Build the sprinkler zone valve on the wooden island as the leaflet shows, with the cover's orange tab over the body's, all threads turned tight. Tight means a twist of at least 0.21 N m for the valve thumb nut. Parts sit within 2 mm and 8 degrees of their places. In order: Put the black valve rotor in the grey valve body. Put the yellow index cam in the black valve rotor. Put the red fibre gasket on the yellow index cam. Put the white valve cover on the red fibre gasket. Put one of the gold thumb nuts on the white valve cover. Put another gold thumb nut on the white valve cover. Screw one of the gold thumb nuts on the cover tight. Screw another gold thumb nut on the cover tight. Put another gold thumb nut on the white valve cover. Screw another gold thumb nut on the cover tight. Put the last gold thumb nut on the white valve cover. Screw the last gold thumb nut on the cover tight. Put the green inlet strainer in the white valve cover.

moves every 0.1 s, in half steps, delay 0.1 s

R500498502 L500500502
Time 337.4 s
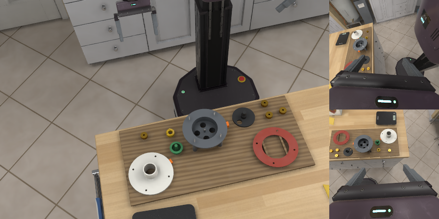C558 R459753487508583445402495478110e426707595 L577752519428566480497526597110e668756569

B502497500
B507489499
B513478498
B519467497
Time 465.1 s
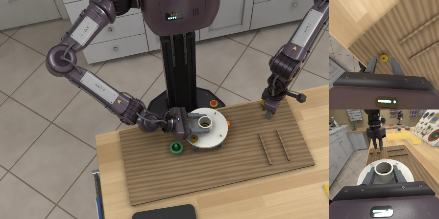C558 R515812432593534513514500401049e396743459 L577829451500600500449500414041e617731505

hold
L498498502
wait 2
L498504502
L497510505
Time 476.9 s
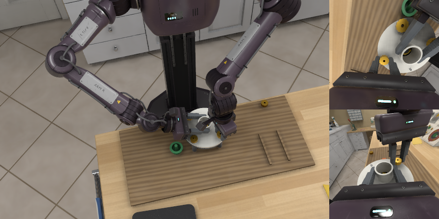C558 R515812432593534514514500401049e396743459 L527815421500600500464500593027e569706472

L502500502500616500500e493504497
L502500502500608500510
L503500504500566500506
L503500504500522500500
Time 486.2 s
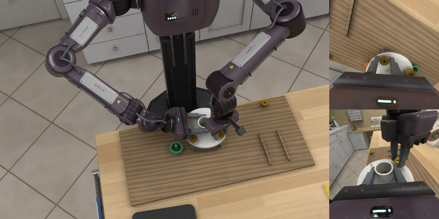C558 R515812432593534514514500401049e396743460 L527816422500600500422500438033e577721470

L501498504500384500500e496500499
L501498504500384500500e498504498
L503500504500384500500e498504498
L502498502500384500500e498504498
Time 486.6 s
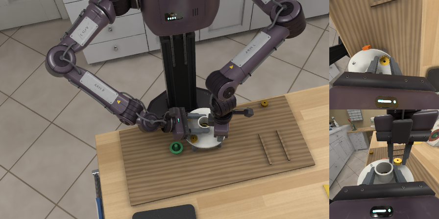C558 R515812432593534514514500401049e396743460 L526816422500600500500500400033e577721470

L502498502500384500500e492498497
L500500502500384500500e493504497
L501498504500386500500e498504498
L503498504500384502500e500500500
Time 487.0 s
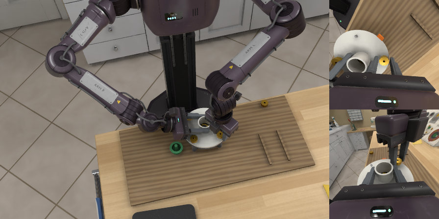C558 R515812432593534514514500401049e396743460 L526816421500600500578500438033e576722470

L503500504500384502500e498504498
L503500504500392500500
L500498502500434500500
L501498504500478500500
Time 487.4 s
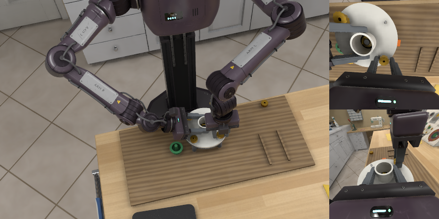C558 R515812432593534514514500401049e396743460 L526816422500600500599500515033e577723470

hold
hold
L502500502500502500467
hold
hold
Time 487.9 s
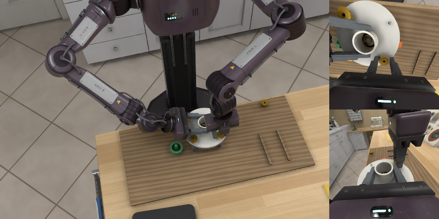C558 R515812432593534514514500401049e396743460 L526816421500600500598500518033e577724470

hold
hold
L503498504
L503498504500508502500
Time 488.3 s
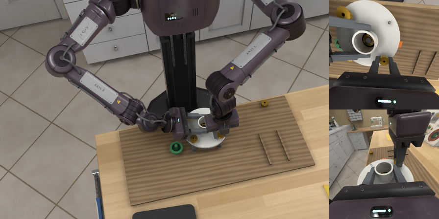C558 R515812432593534514514500401049e396743460 L526816421500600500598500518026e577724470

L503498504500548502500
L503498504500594500500e488476500
L501498504500614500500
L501498504500616500500e484472500
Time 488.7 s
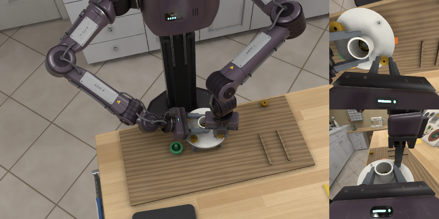C558 R515812432593534514515500401049e396743459 L526816421500600500598500481025e576721470

L501498504498616500500
L501498504498616500500e480470501
L501498504500616500500
L501500504500616500500
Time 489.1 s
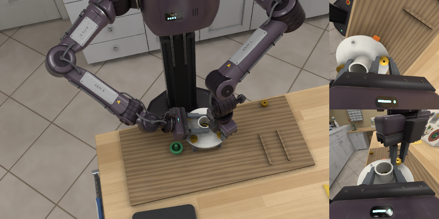C558 R515812432593534514515500401049e396743459 L526816421500600500536500407025e572713471

L501500504500616500500e476472503
L503500504500616500500e480478503
L503500504500616500500e486490500
L503500504498616500500e496500499
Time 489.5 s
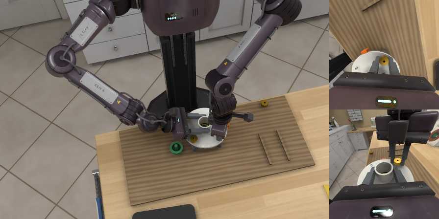C558 R515812432593534514515500401049e396743459 L526816421500600500459500409025e569708472

L503500504498616500500e500506498
L501500504500616500500e497506496
L501500504500616500500e496502499
L501500504500616502500e496502499
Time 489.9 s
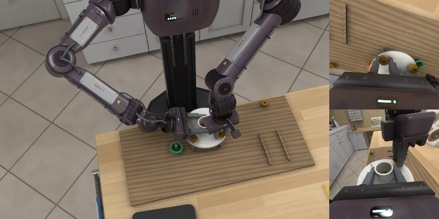C558 R515812432593534514514500401049e396743460 L526816421500600500403501475025e569708472

L501500504500616502500e500504498
L501500504500616502500e502506498
L501500504500616502500e500506498
L501500504500616502500e496502499
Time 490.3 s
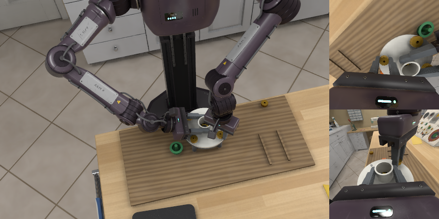C558 R515812432593534514514500401049e396743460 L526816421501600500427500568025e568707472

L501500504500616502500e498504498
L501500504500616502500e502508498
L501500504500616502500e499506496
L501500504500608502510e495502497
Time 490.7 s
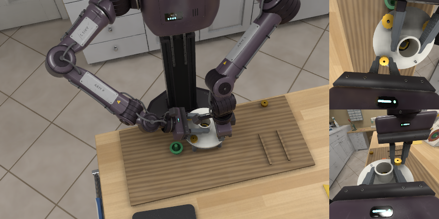C558 R515812432593534514514500401049e396743460 L526816421501600500497500600025e568707472

L501500504500566500508
L501500504500522500500
hold
hold
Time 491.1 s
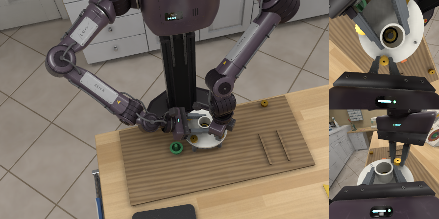C558 R515812432593534514514500401049e396743459 L526816422500600500548500588035e568706472

hold
hold
hold
L502498502500450500500
L502498502500400500500
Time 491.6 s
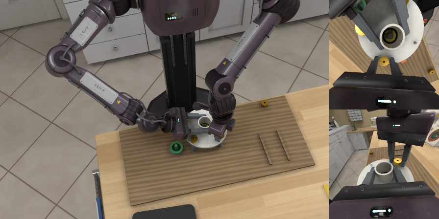C558 R515812432593534514514500401049e396743459 L526816422500600500547500588033e568706472

L503498504500384500500
L503498504500384500500
L503498504500384500500
L500498502500384500500
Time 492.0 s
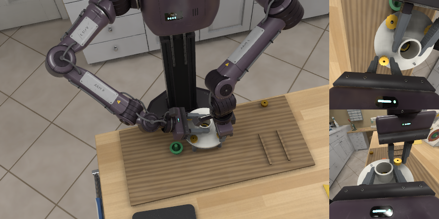C558 R515812432593534514514500401049e396743460 L526816421500600500456500590033e574715471

L500498502500384500500
L501500504500386500500
L503500504500386500500e506524497
L503498504500384500500e498506498
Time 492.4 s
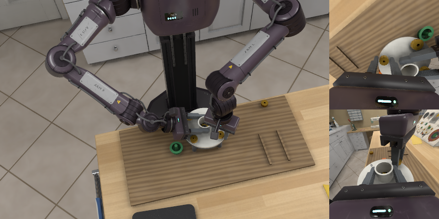C558 R515812432593534514514500401049e396743460 L526816421500600500406500533033e576721470

L500498502500384500500e496500499
L500498502500384500500e493504497
L501498504500384500500e493502497
L501498504500384500500e495506497
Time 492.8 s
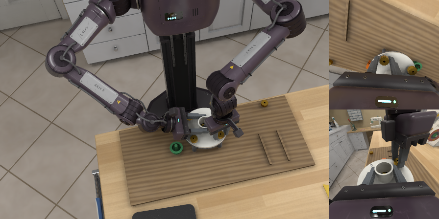C558 R515812432593534514514500401049e396743460 L526816421500600500415500447033e577721470

L502498502500384500500e493502497
L502500502500384500500e493504497
L501498504500384500500e493504497
L501498504500384500500e493502497
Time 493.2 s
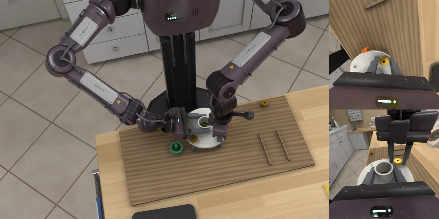C558 R515812432593534514514500401049e396743460 L526816421500600500489500401033e577722470

L501498504500384500500e493502497
L501498504500384502500e496498499
L501498504500384502500e496498499
L502498502500384500500e493504497
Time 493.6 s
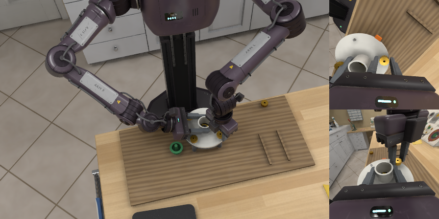C558 R515812432593534514514500401049e396743460 L526816422500600500571500430033e577721470

L502500502502384500500
L502500502500392500500e504524497
L503500504500434500500
hold
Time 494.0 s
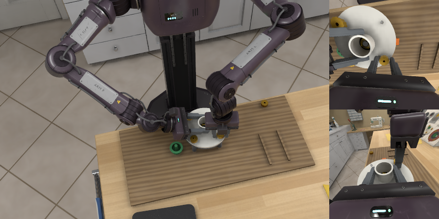C558 R515812432593534514514500401049e396743460 L526816421500600500600500509033e577724470

hold
L503498504500500500500
hold
L501498504500500500467
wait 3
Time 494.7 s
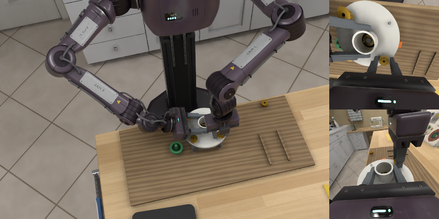C558 R515812432593534514514500401049e396743460 L526816422500600500598500518033e577724470

hold
hold
L502498502500508500500
L502498502500550500500
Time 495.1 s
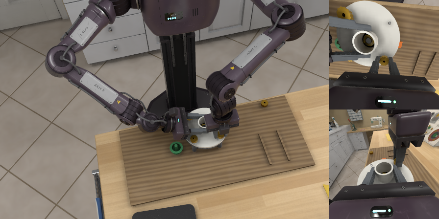C558 R515812432593534514514500401049e396743460 L526816422500600500598500517025e577724470

L502498502498594500500e490480499
L502500502498612500500
L500500502500616500500e484472500
L500500502500616500500
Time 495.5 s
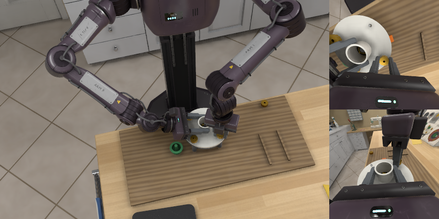C558 R515812432593534513514500401049e396743460 L526816422500600500586500450025e575719471

L501500504500616500500
L501500504500616500500e482474501
L501500504500616500500
L501500504500616500500e474470502
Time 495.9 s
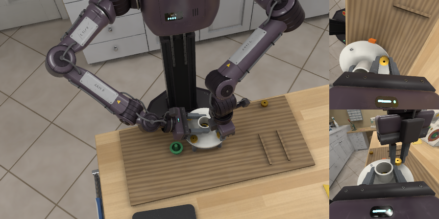C558 R515812432593534513514500401049e396743460 L527816421500600500514500401025e572712471

L501500504500616500500
L501500504500616500500
L501500504500616500500e494498499
L501500506500616500500e500506498
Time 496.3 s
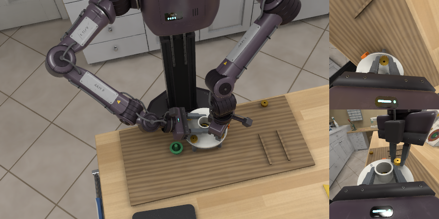C558 R515812432593534513514500401049e396743460 L527816421500600500440500420025e568707472

L501500506500616502500e498504498
L501500506500616502500e500504498
L501500506500616500500e499508496
L501500504500616500500e499508496
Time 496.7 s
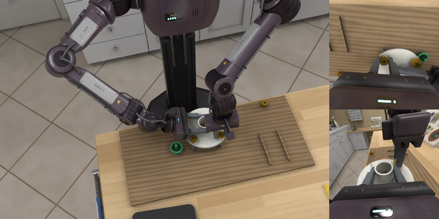C558 R515812432593534514515500401049e396743460 L526816421500600500400500497025e568707472

L501500504500616502500e498504498
L503500504500616502500e498504498
L503500504500616500500e502508498
L503500504500614500500e497506496
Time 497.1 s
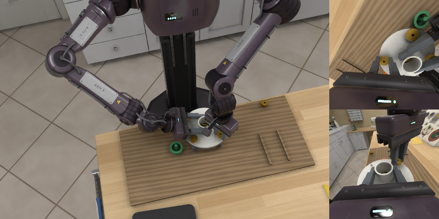C558 R515812432593534514515500401049e396743459 L526816421500600500436500576025e568707472

L503500504500614500500e494500499
L503500504500616500500e493502497
L503500504500608500510
L503500504500566500508
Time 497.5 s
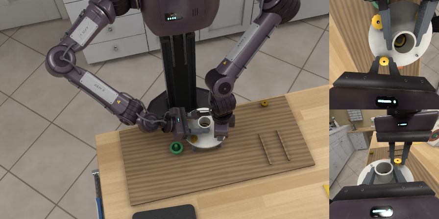C558 R515812432593534514515500401049e396743459 L526816421500600500519500598025e568707472

L503500504500522500500
hold
hold
hold
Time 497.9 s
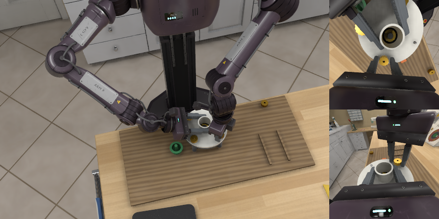C558 R515812432593534514515500401049e396743459 L526816422500600500547500588033e567705472

hold
hold
L500498502500450500500e519536491
L500498502500400500500
L504500501500386500500
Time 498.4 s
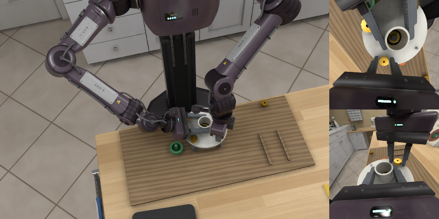C558 R515812432593534514514500401049e396743459 L526816422500600500521500598033e569708472

L502498502500386500500
L503498504500384500500
L503498504500384500500e507528495
L500500502500384500500
